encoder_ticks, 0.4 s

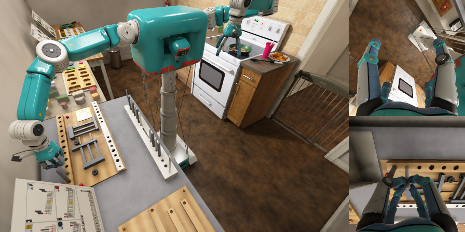R joints 28 89 -67 56 -64 58 14, 291 -747 133, -1 0 -100, -68 73 0, 12, tips 0 -12 123, 13 0 123, 0 14 123, -13 0 123. L joints 97 57 -63 122 -67 96 -2, 330 150 446, 0 0 -100, 0 -100 0, 126, tips 0 73 123, 73 0 123, 0 -73 123, -73 0 123. Torso joints 666. Base. Camera 858 -546 764, -59 42 -69, 56 83 3
2363,3059,1283,2691,1318,2702,2207,12,0,-12,123,13,0,123,0,14,123,-13,0,123,3147,2696,1331,3436,1283,3139,2028,126,0,73,123,73,0,123,0,-73,123,-73,0,123,666,0,0,2048

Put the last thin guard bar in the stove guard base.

2362,3054,1283,2686,1317,2701,2207,0,0,2,115,-8,0,110,0,-7,112,8,0,111,3146,2696,1331,3436,1283,3139,2028,126,0,73,123,73,0,123,0,-73,123,-73,0,123,666,0,0,2048
